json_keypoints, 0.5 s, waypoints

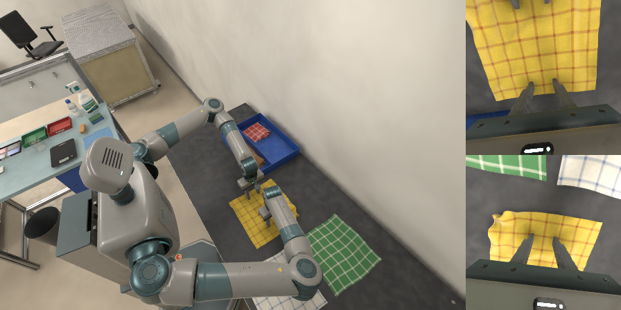R 535 -49 13, 0 0 -100, -98 -18 0, 50. L 505 132 13, 0 0 -100, -98 -18 0, 50. Base. Camera 320 -497 1150, 12 63 -77, 93 -35 -13
{"right": {"points": [534.4, -49.1, 133.4, 569.1, -42.3, 13.6, 500.5, -54.8, 13.3]}, "left": {"points": [505.0, 131.3, 133.5, 470.9, 125.6, 13.4, 539.5, 137.8, 13.6]}, "base": [0.0, 0.0, 0.000]}

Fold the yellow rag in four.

{"right": {"points": [534.5, -49.2, 130.8, 567.0, -42.8, 10.9, 502.5, -54.5, 10.7]}, "left": {"points": [505.3, 131.2, 131.6, 472.7, 125.8, 11.5, 537.8, 137.4, 11.6]}}
